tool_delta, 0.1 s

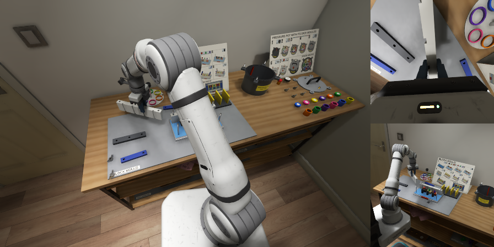R -219 561 561, 0 100 -1, 30 1 96, 22. Base. Camera 678, 0 77 63, 100 0 0

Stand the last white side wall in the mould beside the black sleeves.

R471500483500500532490 B500500500
